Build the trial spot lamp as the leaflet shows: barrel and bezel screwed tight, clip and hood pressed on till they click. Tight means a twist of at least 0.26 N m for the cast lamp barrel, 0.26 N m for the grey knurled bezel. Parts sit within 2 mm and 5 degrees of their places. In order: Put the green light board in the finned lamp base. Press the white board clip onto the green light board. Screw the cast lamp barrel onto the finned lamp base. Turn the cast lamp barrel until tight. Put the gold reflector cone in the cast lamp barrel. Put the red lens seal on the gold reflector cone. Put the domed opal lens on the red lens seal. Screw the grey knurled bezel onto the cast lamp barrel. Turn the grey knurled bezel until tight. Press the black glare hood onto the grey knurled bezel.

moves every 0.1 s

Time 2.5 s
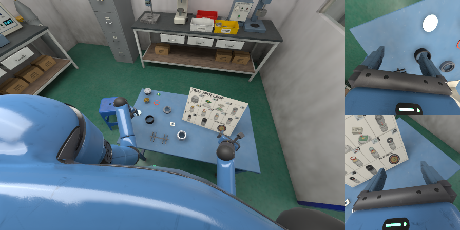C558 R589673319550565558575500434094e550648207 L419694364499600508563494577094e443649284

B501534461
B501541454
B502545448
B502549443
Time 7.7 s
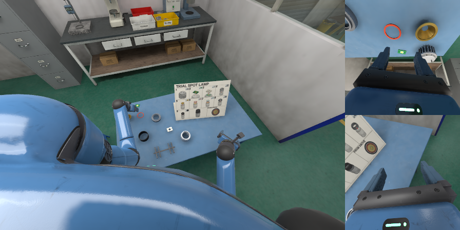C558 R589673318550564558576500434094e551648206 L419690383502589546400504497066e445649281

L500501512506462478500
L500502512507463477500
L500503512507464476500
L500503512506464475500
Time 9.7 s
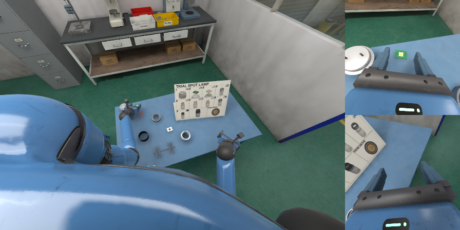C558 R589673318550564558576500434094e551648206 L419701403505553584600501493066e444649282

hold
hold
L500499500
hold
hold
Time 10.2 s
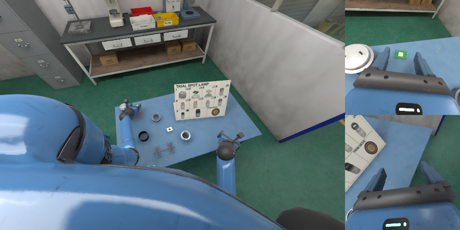C558 R589673318550564558576500434094e551648206 L419701403505553585600500495066e444649282

L500502503
L500505506
L500509509
L499512510499500500487
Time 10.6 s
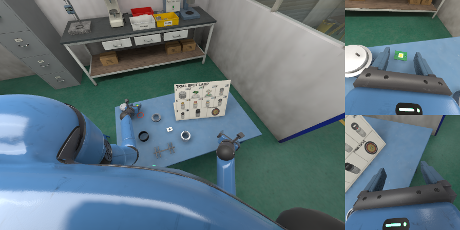C558 R589673318550564558576500434094e551648206 L419703406505553585600500494066e443648285

L499511510
L500509507
L500506504
L501503502
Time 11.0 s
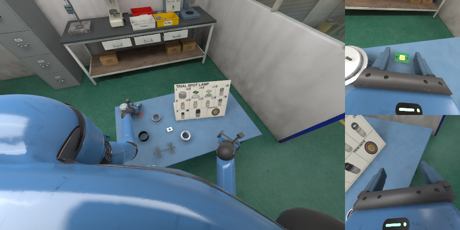C558 R589673318550564558576500434094e551648206 L419707409505553584600500495064e442647289

hold
R500500500 L501502501500500500500
hold
hold
L501501501
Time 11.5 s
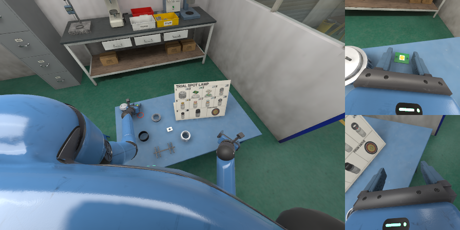C558 R589672318550564558576500434094e551648206 L419707410505553585600500495052e442647290

L501500501500500500460
L500500501500500500460
L500500501500500500460
hold
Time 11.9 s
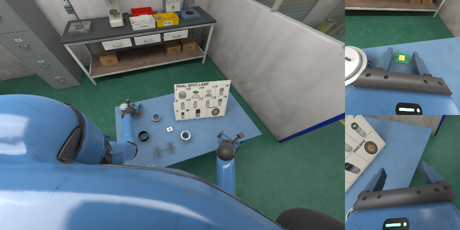C558 R589672318550564558576500434094e551648206 L419707409505553584600500495053e442647290

hold
L500500501500500500461
hold
L500498500
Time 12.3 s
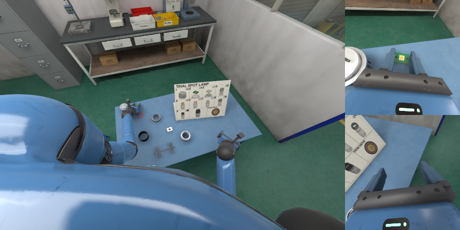C558 R589672318550564558576500434094e551648206 L419707410505553585600500495039e442647290

L499493499
L496481496500497500500
L491470492500493500500
L485460483500490500500
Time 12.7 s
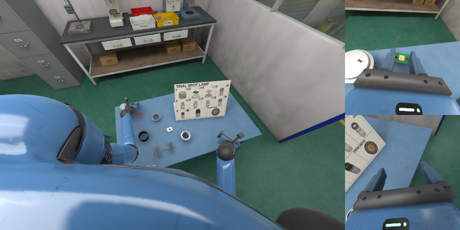C558 R589673318550564558575500434094e551648206 L417700408500554584600500500039e443648285

L477454475501488500500
L469461467501486500500
L464474463500486500500
L468493470500489500500
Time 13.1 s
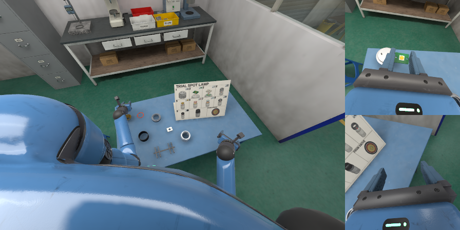C558 R589672318550564558575500434094e551648206 L404683394484553583598500519039e447651273

L475508480500492500500
L484513490500494501500
L491511496
L496506498500499500500
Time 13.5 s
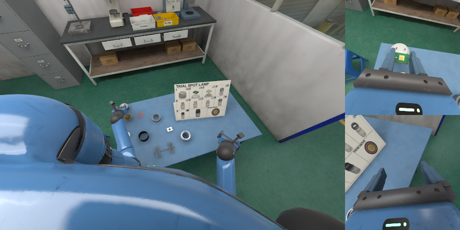C558 R589672318550564558576500434094e551648206 L397687388476553581596500528039e448651270

hold
hold
hold
hold
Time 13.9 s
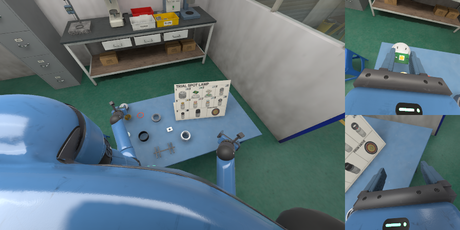C558 R589672318550564558576500434094e551648206 L396688388476553581596500528039e448651270

L499501505
L497501511
L495502517
L493503520
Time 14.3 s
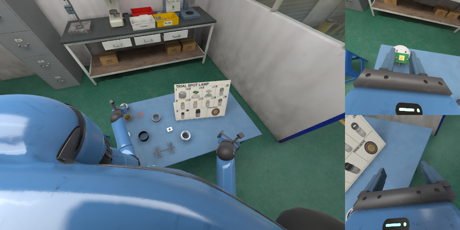C558 R589672318550564558576500434094e551648206 L395688392476553581596500528039e446650274

L493504521
L494505518
L497506511
L499506504
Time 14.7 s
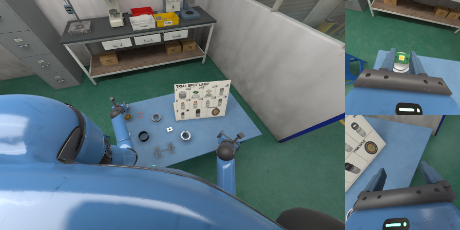C558 R589672318550564558576500434094e551648206 L393691400476553581596500528039e442649281

L500506500
L500505499
L500504499
hold
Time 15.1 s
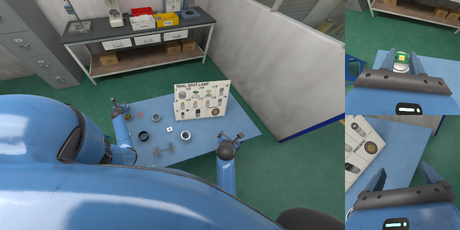C558 R589673318550564558576500434094e551648206 L392692401476552582596500528039e442649282

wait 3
L500505499
hold
L501505499
L500505499
L500505498
L499505499
hold
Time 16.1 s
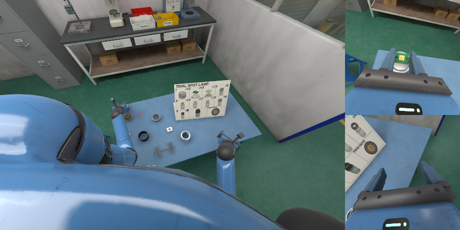C558 R589673318550564558576500434094e551648206 L392692401476552582596500528039e442649282

L499505500
hold
L500505501
hold
hold
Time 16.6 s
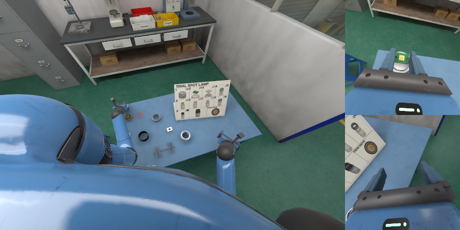C558 R589672319550564558576500434094e551648207 L392692401476552582596500528039e442649283

L501505501
L502504500
hold
L501505499
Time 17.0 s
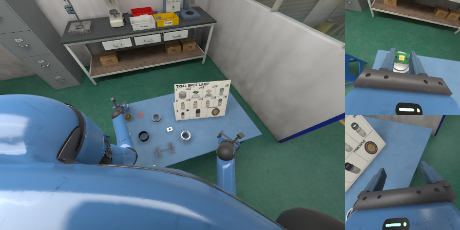C558 R589672318550564558576500434094e551648206 L393692401476552582596500528039e442649282

L501505498
hold
L500505497
hold
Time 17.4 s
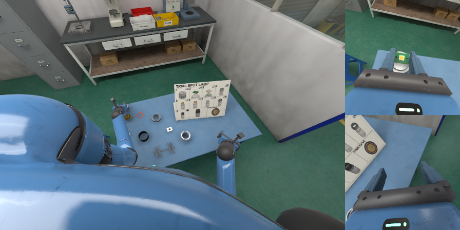C558 R589672318550564558576500434094e551648206 L392692400476552582596500528039e442649282

L499505497
L498505498
L497505498
L497505499
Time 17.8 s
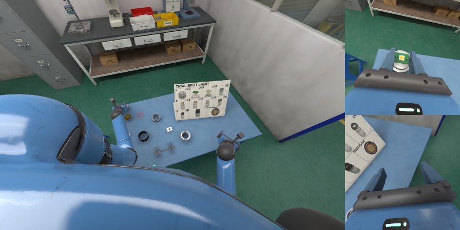C558 R589673318550564558576500434094e551648206 L392693400476553581596500528039e442649282

L499502502
L501501501
L501502500
L501503500499500500500
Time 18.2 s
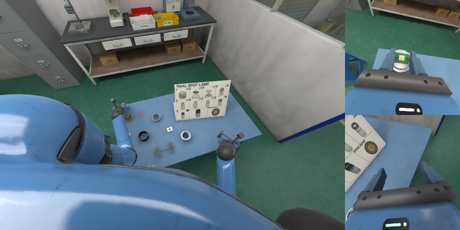C558 R589672318550564558576500434094e551648206 L392694400476553581596500528039e442649282

L501503500
L500504499
L500504499499500500500
L500505499
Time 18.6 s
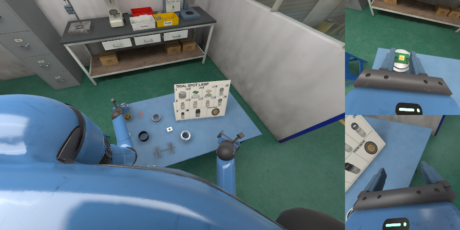C558 R589672318550564558576500434094e551648206 L392695400476553581596500528039e442649283

L500506500
hold
L500506499498500499500
hold
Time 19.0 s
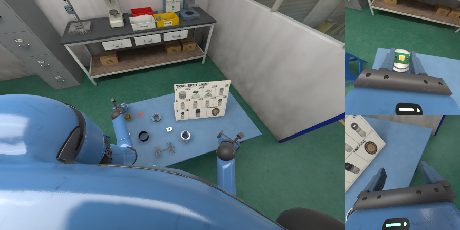C558 R589673318550564558576500434094e551648206 L392695400476554581596500528039e441649283

L500506500499500499500
hold
L499501501500500500500
hold
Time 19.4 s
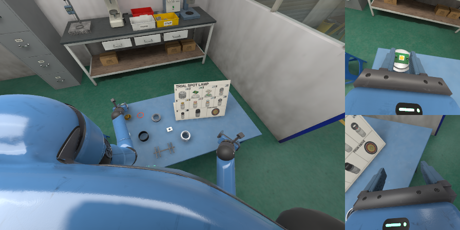C558 R589672318550564558576500434094e551648206 L392695400476553581596500528039e441649283

hold
L500501500
hold
L500500500
hold
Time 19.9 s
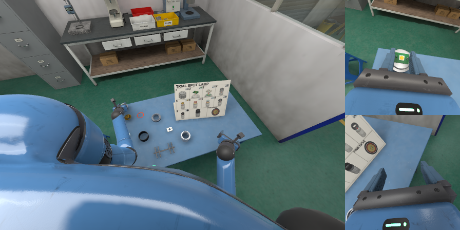C558 R589672318550564558576500434094e551648206 L392695400476553581596500528039e442649283

L500499500
L500500500
L500501500500500500514
L500501500500500500511
hold
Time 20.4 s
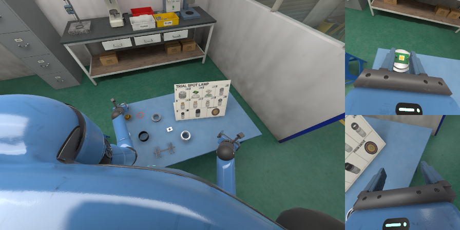C558 R589672318550564558576500434094e551648206 L392695400476553581596500528042e442649283

hold
hold
L500501500
hold
hold
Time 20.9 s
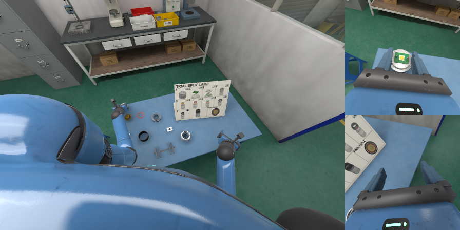C558 R589672318550564558576500434094e551648206 L392695400476553581596500528050e442649283

L500498500
L501494499499500500508
L508489496496502502500
L518488491493505505500
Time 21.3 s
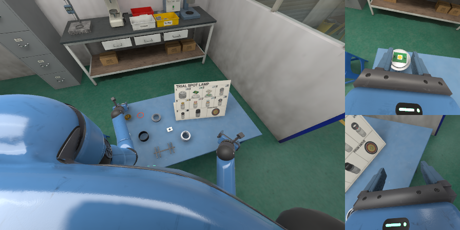C558 R589672318550564558575500434094e552648206 L395692398477556579597503526053e443649281

L533489482487509509500
L547491474482513512500
L553495470480516513500
L554499470479517512500
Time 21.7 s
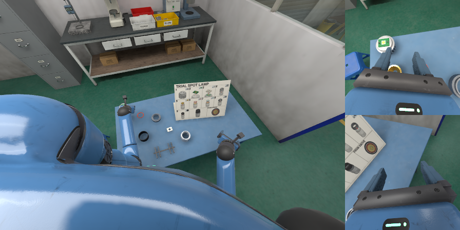C558 R589672318550564558575500434094e551648206 L415689387480572566597525502058e448651273

L554502471479518510500
L555505471480520509500
L555507470480521508500
L555507470480521507500
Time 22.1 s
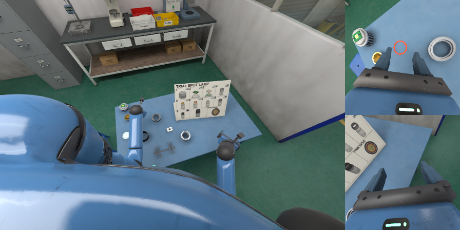C558 R589672318550564558575500434094e551648206 L439691374485587547588533465058e451651267

L555509469481522506500
L555511469481523504500
L554512470482523502500
L554513470482524501500
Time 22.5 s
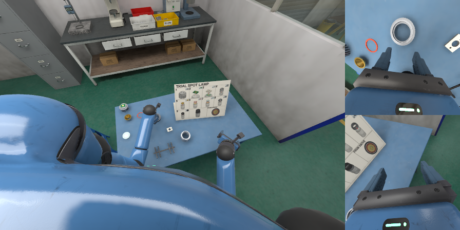C558 R589672318550564558575500434094e551648206 L463695360492596525568524430058e452651268

L554516470482524500500
L552517471483524499500
L542515476486520498500
L531512483489515497500
